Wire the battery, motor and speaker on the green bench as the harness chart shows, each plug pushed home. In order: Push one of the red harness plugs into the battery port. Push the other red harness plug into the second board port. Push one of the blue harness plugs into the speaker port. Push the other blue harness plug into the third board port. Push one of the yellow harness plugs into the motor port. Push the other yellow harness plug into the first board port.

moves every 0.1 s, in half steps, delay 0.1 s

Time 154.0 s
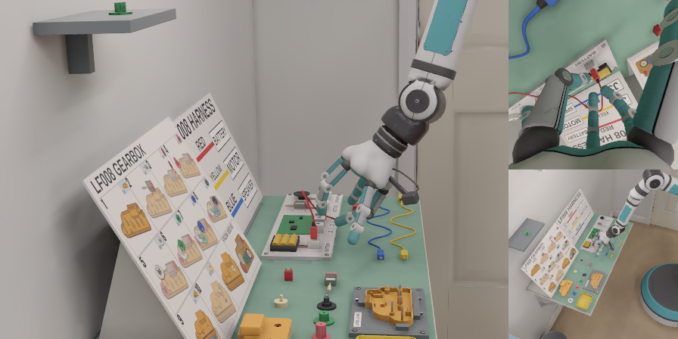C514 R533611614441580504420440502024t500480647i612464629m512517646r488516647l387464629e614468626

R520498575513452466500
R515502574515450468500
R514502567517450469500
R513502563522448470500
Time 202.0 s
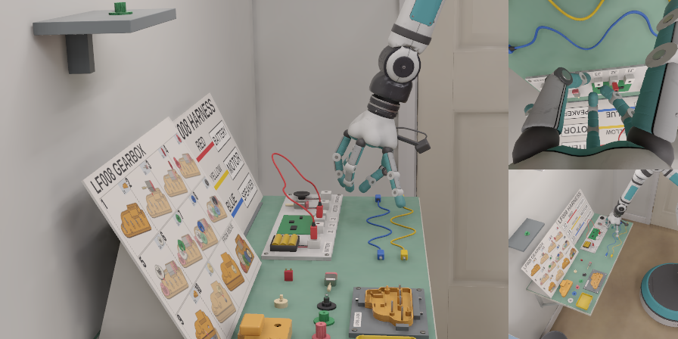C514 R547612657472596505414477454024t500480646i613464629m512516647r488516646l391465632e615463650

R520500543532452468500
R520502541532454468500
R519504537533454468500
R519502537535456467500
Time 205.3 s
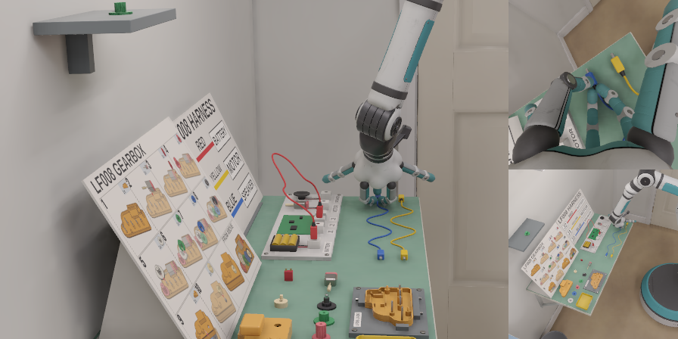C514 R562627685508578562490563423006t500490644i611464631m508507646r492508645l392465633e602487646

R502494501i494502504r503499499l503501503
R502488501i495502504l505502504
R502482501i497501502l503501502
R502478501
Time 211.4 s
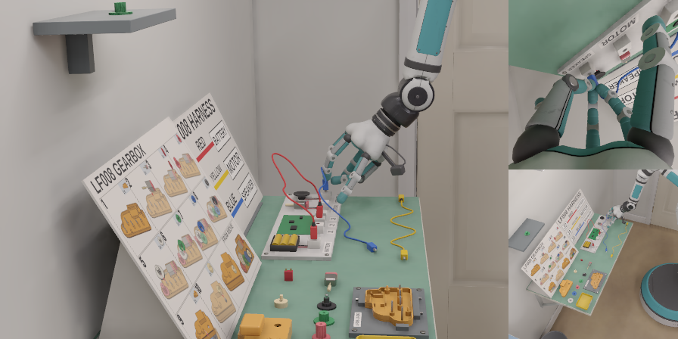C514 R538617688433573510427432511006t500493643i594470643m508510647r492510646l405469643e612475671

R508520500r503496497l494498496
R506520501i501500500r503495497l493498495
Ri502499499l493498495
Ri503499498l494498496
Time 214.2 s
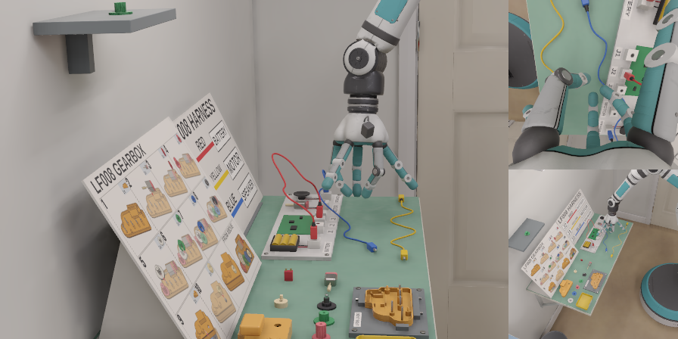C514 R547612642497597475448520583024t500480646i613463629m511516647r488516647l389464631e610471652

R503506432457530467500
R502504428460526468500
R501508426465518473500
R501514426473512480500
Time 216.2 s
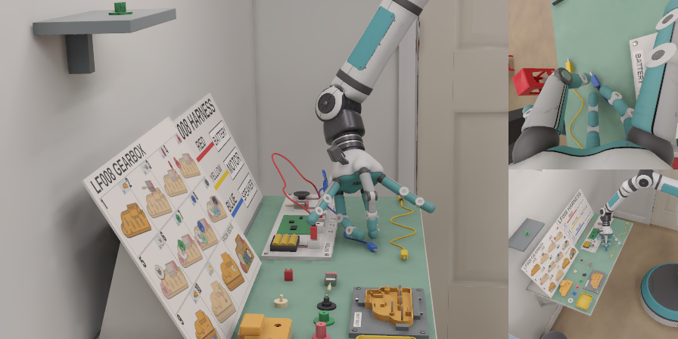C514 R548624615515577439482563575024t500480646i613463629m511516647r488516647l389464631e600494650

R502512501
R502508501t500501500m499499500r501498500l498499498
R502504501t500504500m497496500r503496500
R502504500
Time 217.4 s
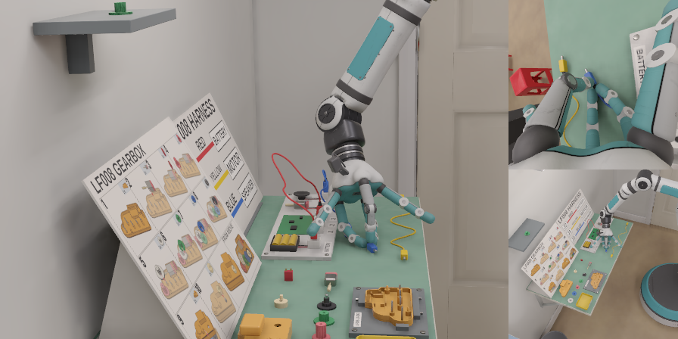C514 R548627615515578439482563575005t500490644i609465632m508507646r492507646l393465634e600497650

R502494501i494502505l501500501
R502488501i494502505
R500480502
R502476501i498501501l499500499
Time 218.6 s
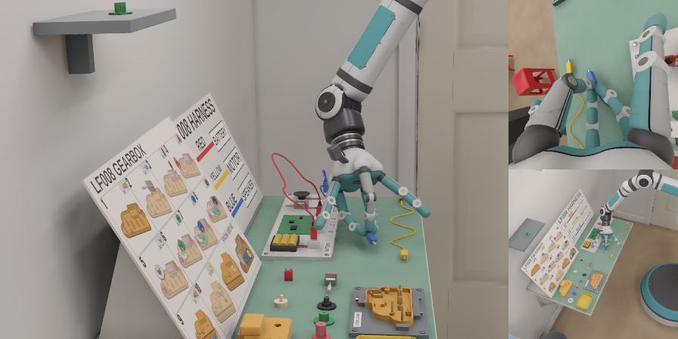C514 R548621615515578439482563575002t500492644i600468640m508506645r493506646l401468641e601492650

Rl499500499
R502496501l501500500
R502490501l502501501
R505482503500498502500t500497503i511496491m499503501r501503501l488496491
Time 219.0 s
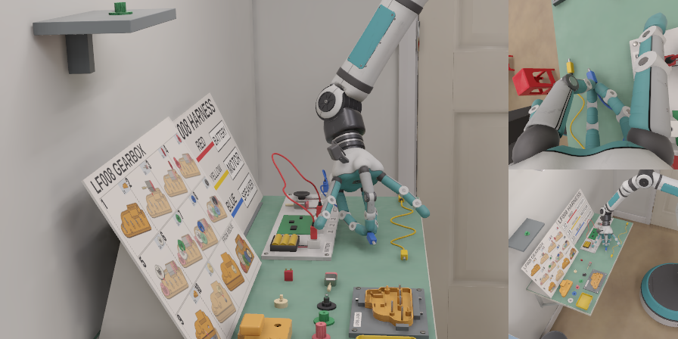C514 R548620615515578439482563575002t500492644i600468640m508506645r493506646l403469641e601491650

R505474511508494508500m498503502l488496491
R503470522514490517500m498504502r501504501l488496491
R499472531522484526500l493498494
R496478536528480532500m497501500
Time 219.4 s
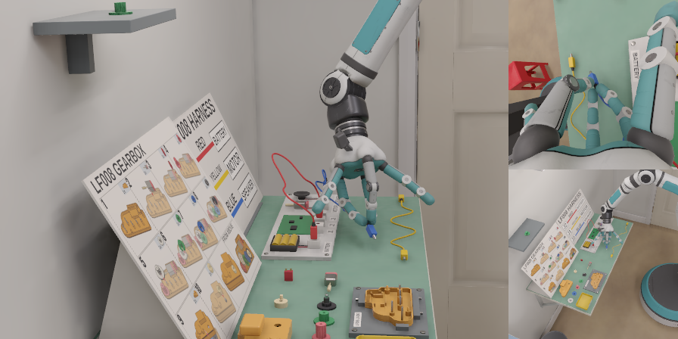C514 R548615619509585447470553579008t500489647i608465634m507510648r492510648l390464631e604482649

R495484538531476534500i504499496r502500499
R497488538531474534500m497499499r503500499
R496488536532472533500r503499499
R496488536532470533500i502499498m498499498r504499499
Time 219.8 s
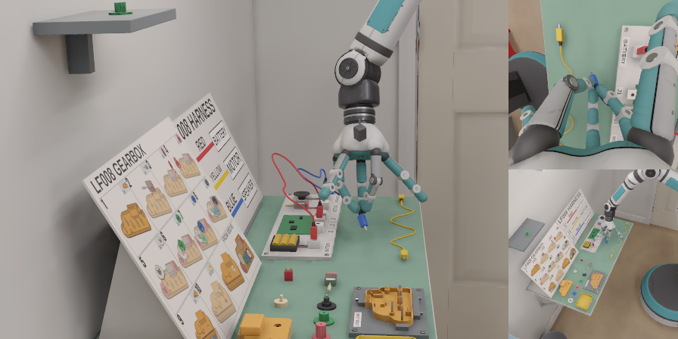C514 R546613629492595471442520579008t500489647i608465633m507511648r492510648l388464629e609471647

R494490534532468532500m498498498
R496492534532468532500r504499498
R496492534532468532500i504499496m497498498
R496492536532468530500r503499498
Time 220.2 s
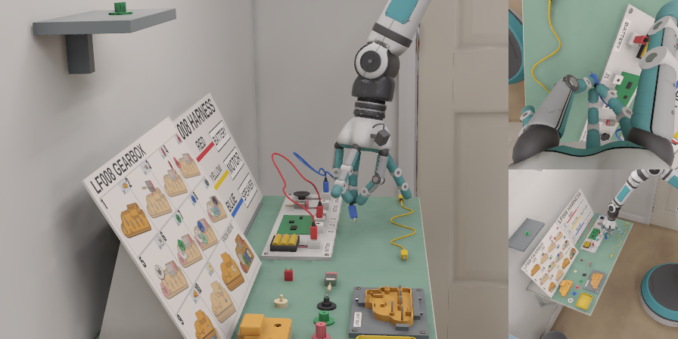C514 R544611636475596489424487563007t500489647i608465633m507509647r493509647l388464629e613465644

R497492538532468530500
R497492538532468530500i505498496m496499498
R495492540531468528500m496499498r504499499
R494494545531468528500
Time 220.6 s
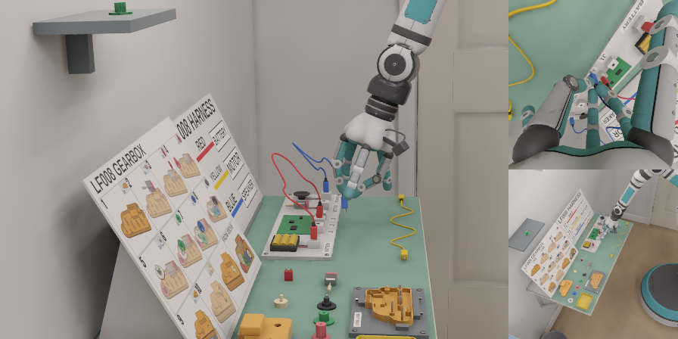C514 R542610643459591501417462541006t500489647i611464631m507509647r493509646l388464629e615462644

R489498548529470528500
R479500544527474527500i501500499r504500499
R469506536521482520500
R465508527513490513500
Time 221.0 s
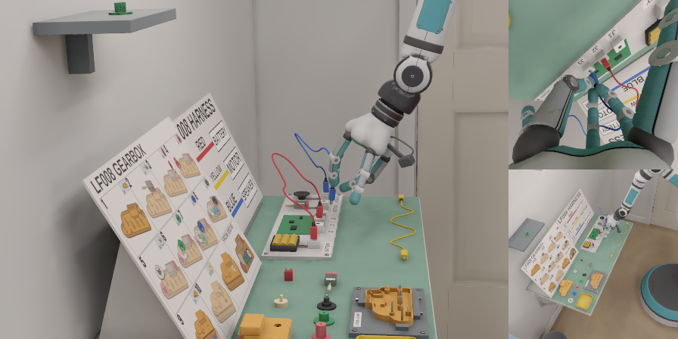C514 R536610653441581508421441514006t500489647i613463629m507509646r493509647l388464629e613465646

R469508516508494506500m495499499
R479504507
R490502502
hold
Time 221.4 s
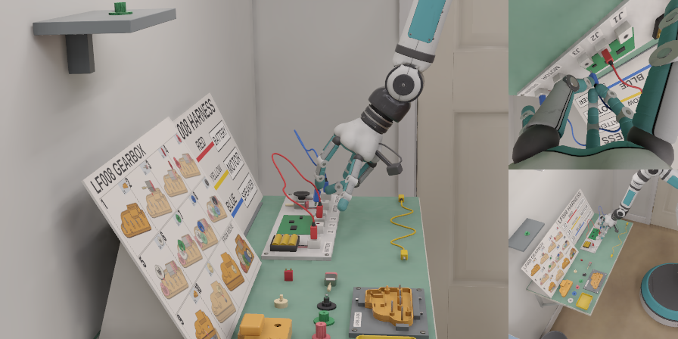C514 R531611654440579509421439511006t500489647i613463629m507509647r493509647l388464629e611468647

Rm495499498
R502498501
Rr505500499
hold
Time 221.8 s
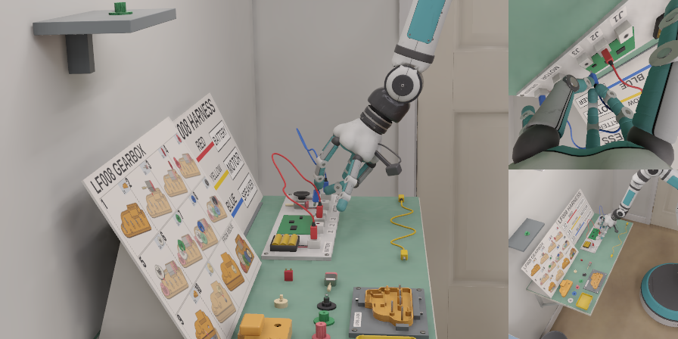C514 R531611654440579509422439512006t500489647i613463629m507509647r493509647l388464629e611468647

R504498501
R508500498500500498500m495498497r505500498
R510502498499500496500
R510502498499500496500
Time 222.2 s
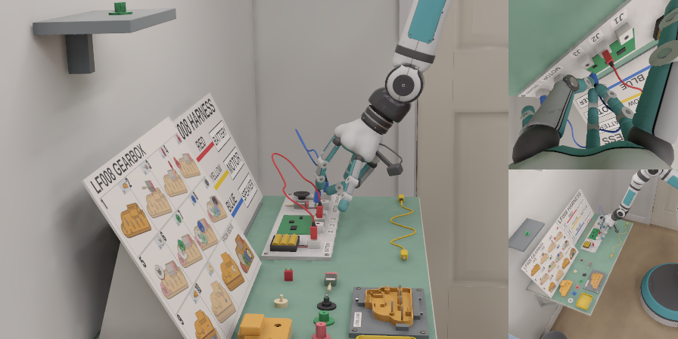C514 R533612654441580509420441512006t500489647i613463629m507509647r493508647l388464629e611468647

R510500500499500496500
R508500498499500496500
R506500501r505501499
hold
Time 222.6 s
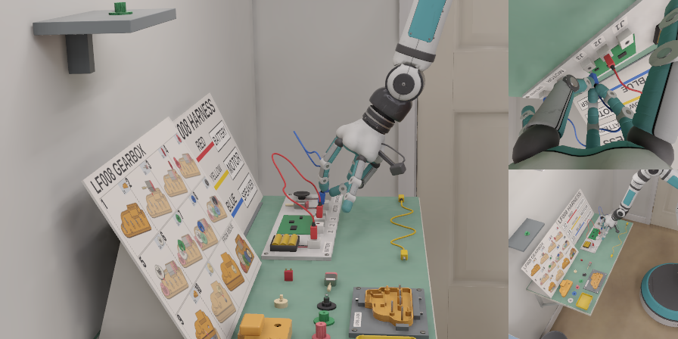C514 R534612653443582509419442512006t500489647i613463629m507509646r493509646l388464629e611468647

hold
Rm494499498
hold
hold
hold
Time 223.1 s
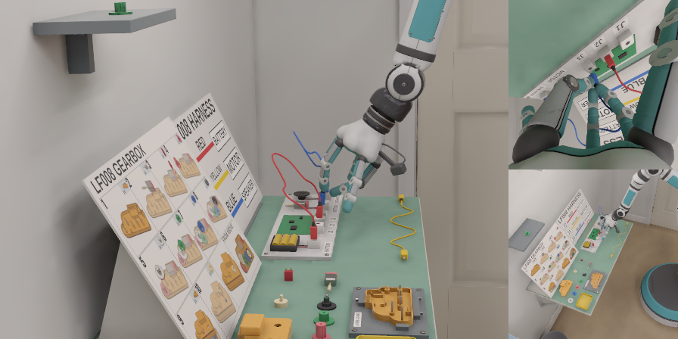C514 R534612654443582509419442512006t500489647i613463629m507509647r493509647l388464629e611468647

R500500500
R500502500
R502504501
R502506501m494498497
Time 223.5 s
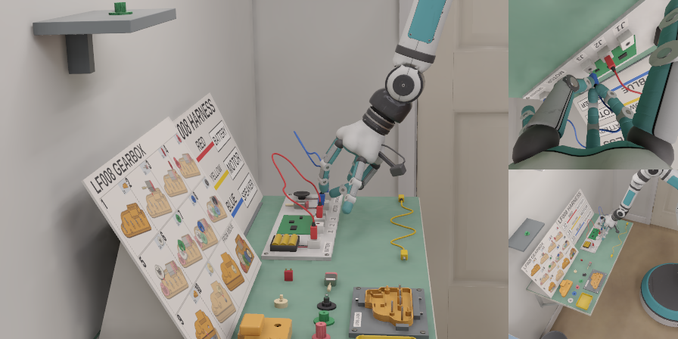C514 R534613654443582509419442512006t500489647i613463629m507509647r493509647l388464629e611469647

R500506502
R500506500
R498504500
R498506500r505501498
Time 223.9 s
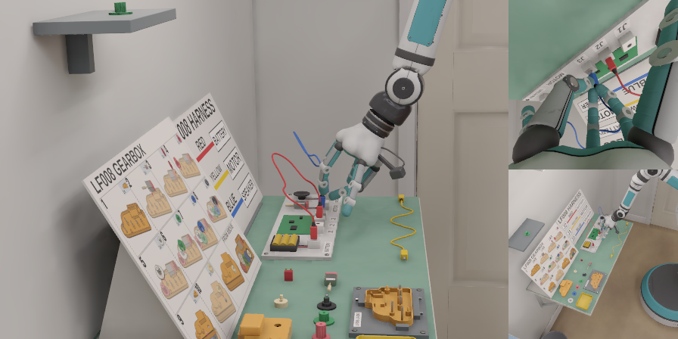C514 R533614654443581509419442512006t500489647i613463629m507509647r493509647l388464629e610470647

R496508501
R498510500
R504512499m494497497r506500498
R510514500m494496497
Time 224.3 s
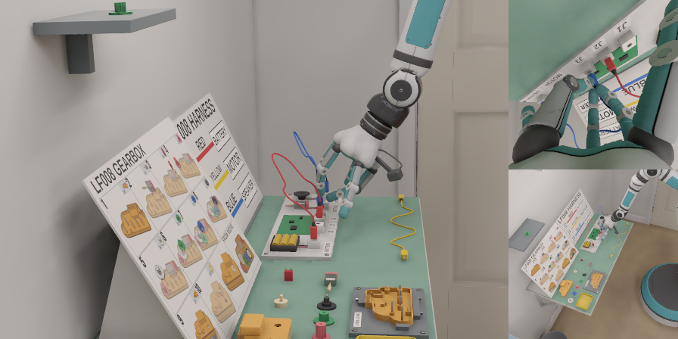C514 R532615653442581509420441512009t500489647i613463629m507511647r493512647l388464629e609471647

R511516502r506497498
R511520502m493494497
R509520502m493493496r506495497
R509520502m492492495r507494496
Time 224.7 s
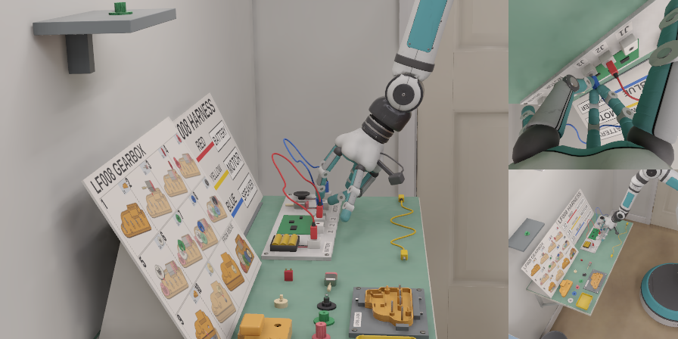C514 R533617653441581509420441512012t500489647i613463629m507513649r492514648l388464629e609472647

R509522502m492491494r508492495
Rm492490494r508491495
Rm492489493r508490494
Rm492488493r508489494
Rm492487492r508488493
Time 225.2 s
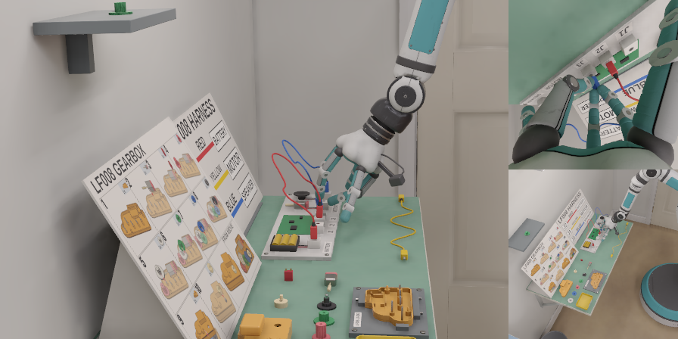C514 R533617653440580509421440512012t500489647i613463629m508513649r492513649l388464629e608472647

R511522502m492486491
R516522500m491486491r509487492
R518522500m491485491r509487492
R518522500m491485490r509486491
hold
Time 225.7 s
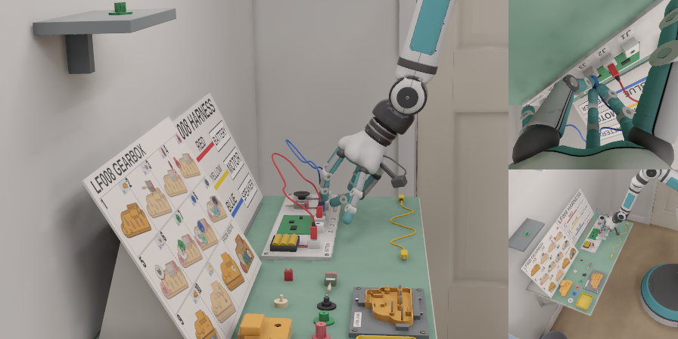C514 R534617653441580509421440512008t500489647i613463629m508510647r492510648l388464629e608473647

Rr510489492
Rm490488491
Rr510489491
Rm489488490
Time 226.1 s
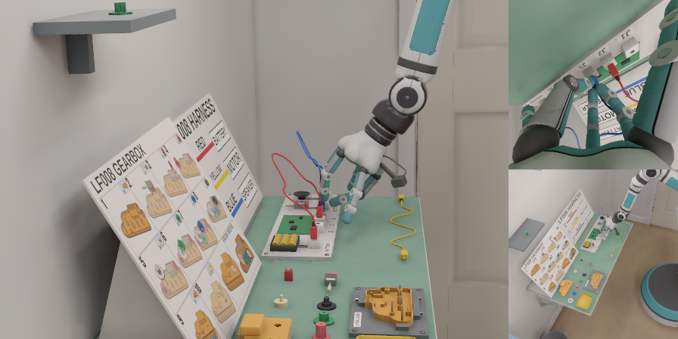C514 R534617653441580509421440512007t500489647i613463629m508509647r492509647l388464629e608473647

Rr511489491
hold
Rr511489491
R509518502m488488491r512489491
Rm488488490
R509518502r512489491
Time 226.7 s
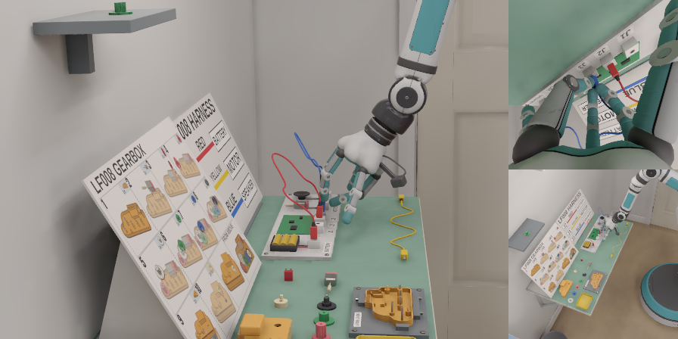C514 R534617653441580509421440512006t500489647i613463629m508508646r492508647l388464629e608473647

Rm487489490
hold
Rr513490491
hold
Rm486490491
R509520502r514490490
R506520501
Rm485490490
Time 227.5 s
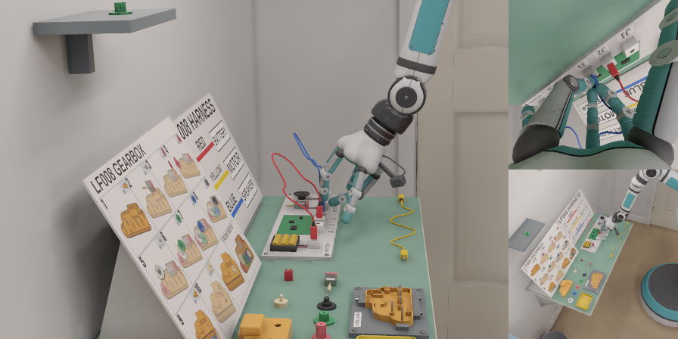C514 R533617653441580509421440512006t500489647i613463629m508508647r492508647l388464629e608473647

R505520503
Rr515490490
Rm485491491
Rm484492491r515491490
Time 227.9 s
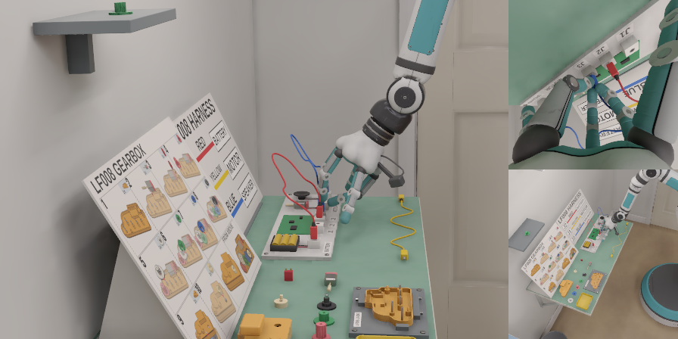C514 R533617653441580509421440512006t500489647i613463629m508508646r492508647l388464629e608473647

Rr516491490
Rt500499500m484493491r515492490
R507516503t500495500m486496492r513495491
R505510503t500492500m489500492r511499491
R503504503t500492500m490503493r510502492
R503496503m491503493r509502492
R503490503m491504495r509502494
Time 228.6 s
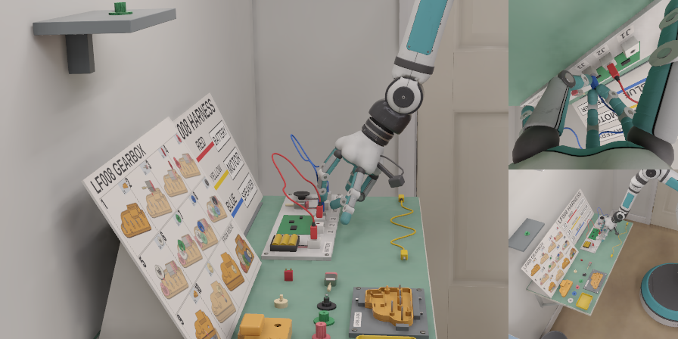C514 R533618653443581509419442512015t500481647i613463629m509511644r492512643l388464629e608473647

R504484501m491504496r508502496
R510482500m493503498r506502498
R518474498500498500500m495503499r505502499
R534470496502488491500m497503501r503502501
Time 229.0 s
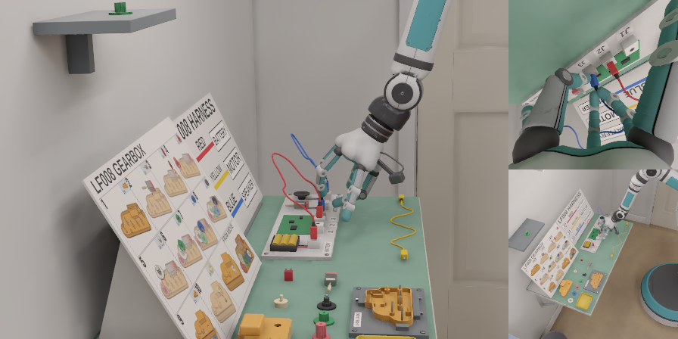C514 R535614653443582508419442512018t500480647i613463629m505515642r495514642l388464629e610469647

R549474497508474480500m502502503r497503504
R554480502512462473500m504501503r495502504
R558490509514456470500
R554496520517454467500m504499502r496500502
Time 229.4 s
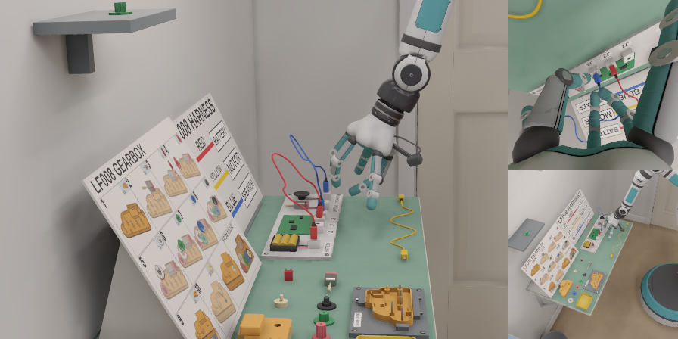C514 R546610653457590502411457486023t500480647i613463629m509517646r490517646l388464629e616461649

R549498532521454466500m503499501r498500501
R541500536525454465500
R535502537527454467500
R531504538529454466500
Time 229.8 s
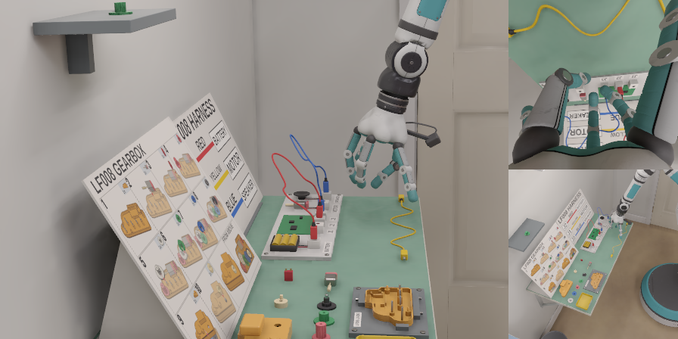C514 R556611660478597508414485451024t500480647i613463629m512516647r488517647l388464629e617460651

R531504536529456466500
R533504535532456468500
R532504533533456468500
R530504532533456468500
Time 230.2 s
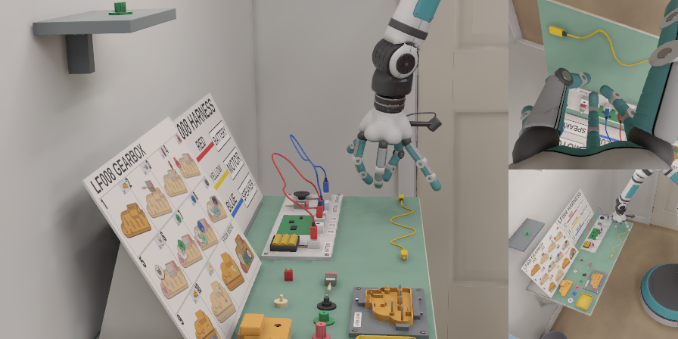C514 R562612667495597523432513428024t500480647i613463629m512516647r488517647l388464629e615462649

R530504532535458467500
R535506535535460465500
R535506537535462467500
R534510541532466470500
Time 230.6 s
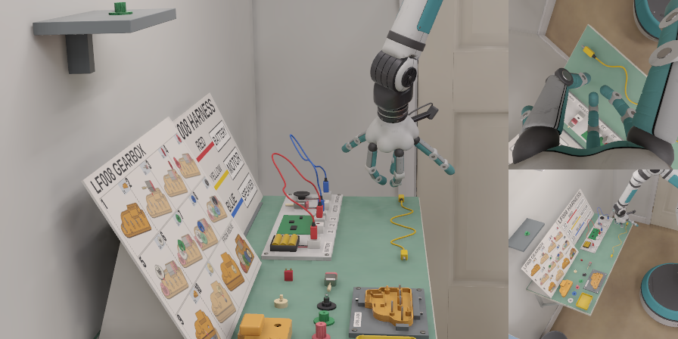C514 R570613676508587549468549419024t500480647i613463629m512516647r488517647l388464629e611468645

R532516542527472473500
R518520535519484483500
R501522522
R494514512
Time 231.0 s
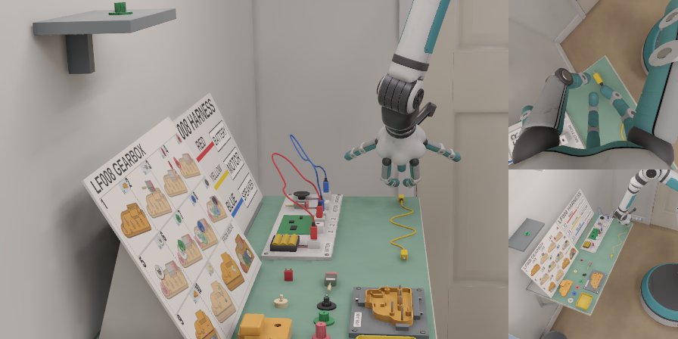C514 R574616683512578562486563423024t500480647i613463629m512516647r488517647l388464629e607474645

hold
hold
hold
R502500500
hold
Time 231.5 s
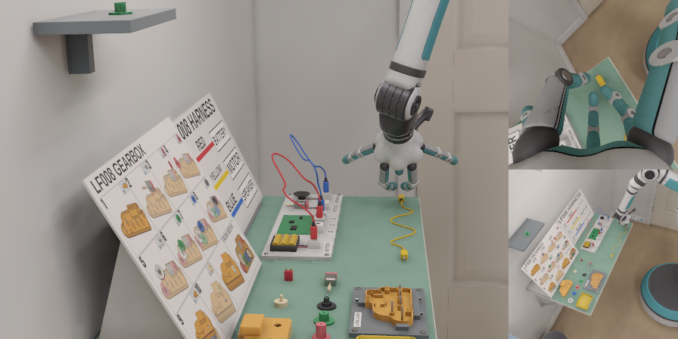C514 R573617684512578562486563424024t500480647i613463629m512516647r488517647l388464629e607475645

R502500500
R502500500
hold
hold
R504508501500498500500
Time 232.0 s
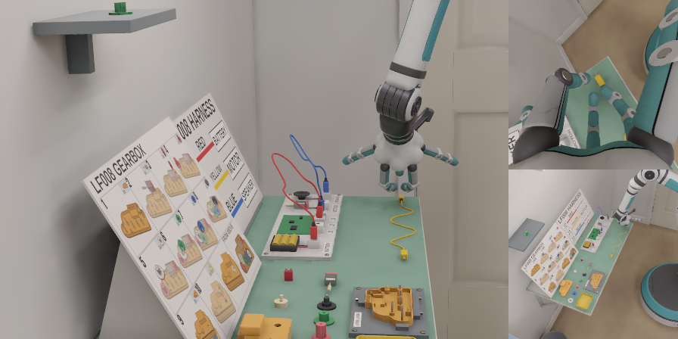C514 R573618684512578562486563424024t500480647i613463629m512516647r488517647l388464629e607475645

R506518501500496500500
R508526500500496500500
R506528501500496500500
R504524499
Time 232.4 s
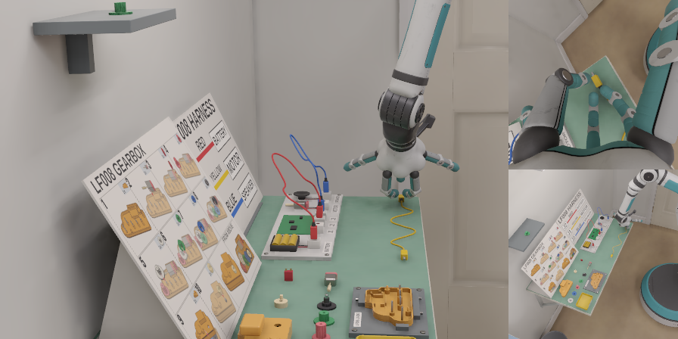C514 R574623684510578562488563423024t500480647i613463629m512516647r488517647l388464629e605479645

R502518500
R502512501
R500508502t500502500m499499500r501498500
R502506501t500505500m497496500r503496500
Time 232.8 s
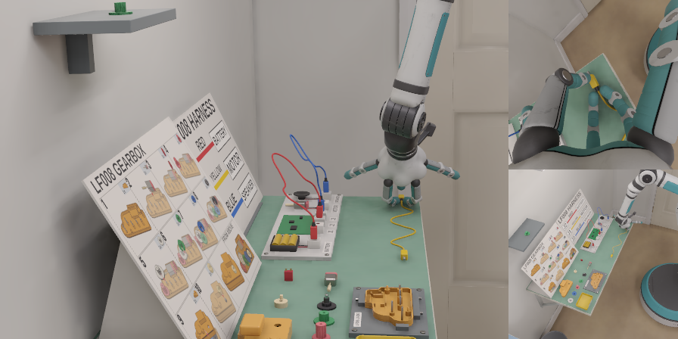C514 R574626684510578562488563423020t500481647i613463629m511514646r490514646l388464629e604482645

R502506501t500505500
Rt500506500m497498501r503497501
R502504501t500505500m497498501r503497501
Rt500503498i499500501m498500499r502499499
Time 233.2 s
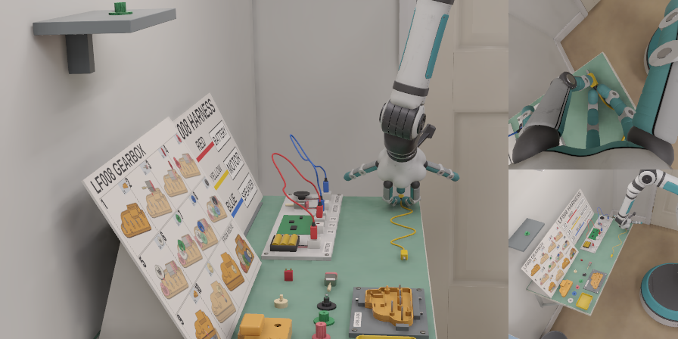C514 R574626683510578562488563423009t500488647i613463629m509509647r492509647l388464629e604482645

R502504501t500506496i495501504m495497497r504497497l505501504
Rt500501500i500499500m497500500r502501500l500499500
Ri501500499r502501501
Rm497502502
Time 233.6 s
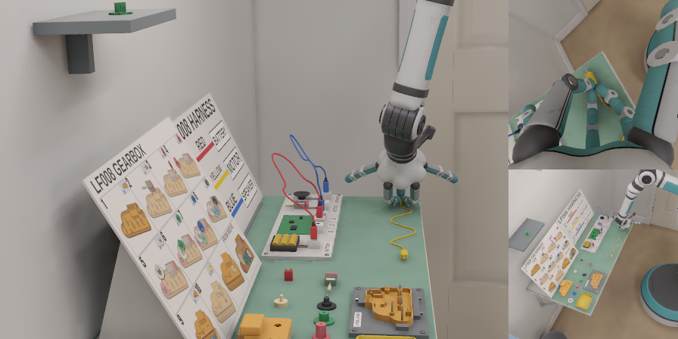C514 R574627683510578562488563423006t500489646i612463630m508507646r492507646l388463629e604483645

R503500503t500501500m497501500r503500500
R503496503t500505497i496502504m495498498r505497498l503501502
R503490503t500504498i494502505m496498498r504498498l505502505
R502484501t500498501i501500499m498502500r502502500l499500499
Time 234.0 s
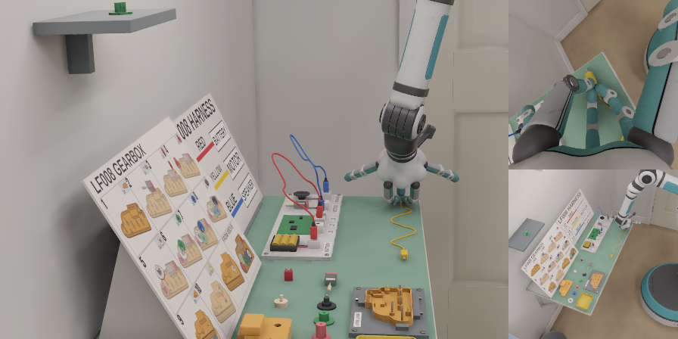C514 R574626684510578562488563423002t500493644i608465633m508507646r492507646l391464632e604482645

R502478500
R502480500r502503500
Ri502499498m497502500r503502500
hold
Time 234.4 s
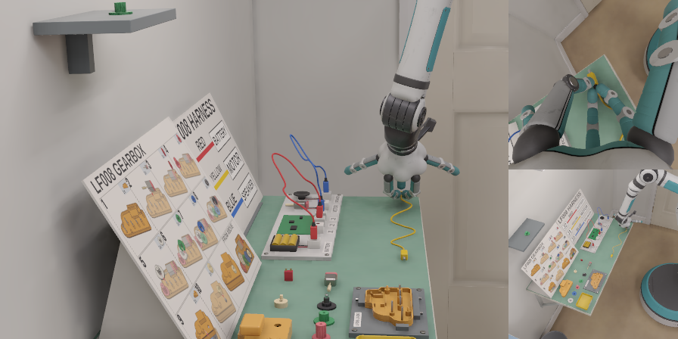C514 R574623684510578562488563423008t500489647i612464629m508510647r492510647l388463629e605479645

Rm496500499r504501499
hold
Rr504499498
R500492500m496499498
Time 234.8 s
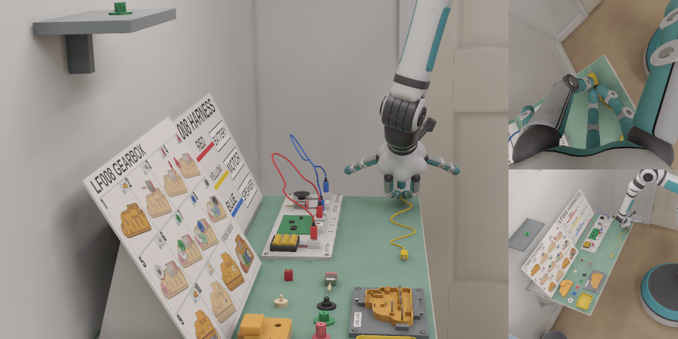C514 R574623684510578562488563423009t500489647i613464629m508511648r492510647l387463629e605479645

R500484500m495498498r505499498
R496476499494506508500r505499498
R492472500487516515500m495498498
R485474499480526521500r505498498
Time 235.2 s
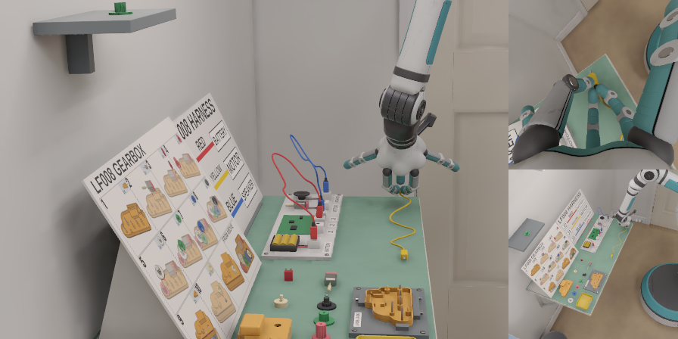C514 R573619683509581558481559421008t500489647i613464629m508510647r492510647l387463629e608474646

R478476495473530527500
R474480494472534531500m495498498r506498498
R474484494472536531500m494498497
R474488494470536532500
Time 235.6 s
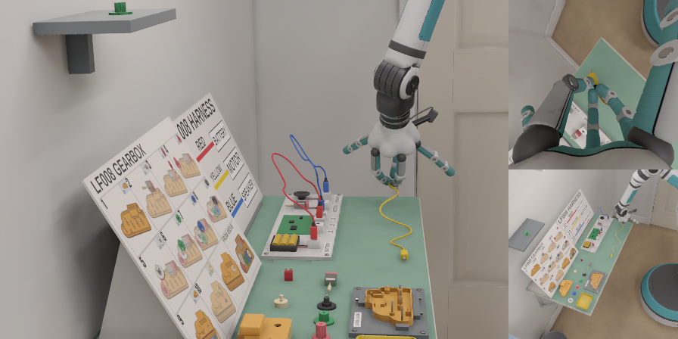C514 R567615681502591541451536421007t500489647i613463629m508509647r493509647l387463629e612467652

R476490493470536532500m494498497
R476490495472536531500
R476492495472538531500r506499498
R474492494472538531500m493498498
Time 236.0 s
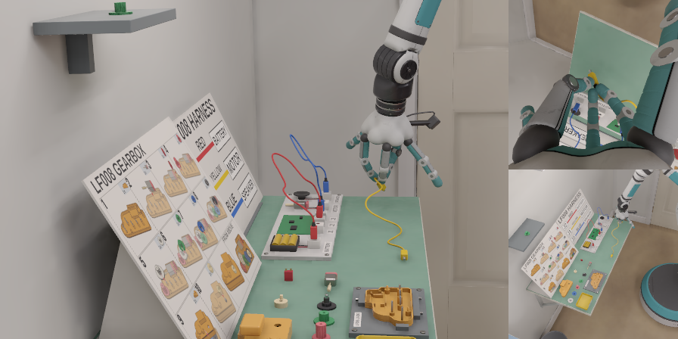C514 R561614679489597522426507434007t500489647i613463629m507509647r493509647l387463629e616463657

R475494491474538531500r506499497
R477492491474538531500m493498497
R475492491475538533500
R473492492477538532500m494499497r507499497
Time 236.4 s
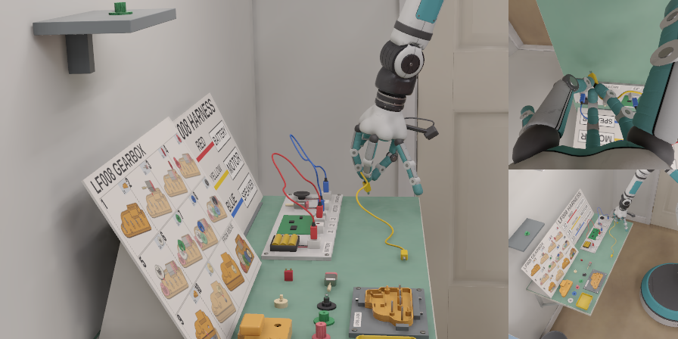C514 R555612677471595510412477459006t500489647i613463629m506508647r493508646l387463629e618461661

R473494490479536532500r507499498
R472494486479536532500
R470494486479536532500
R466492485481536533500m494500498
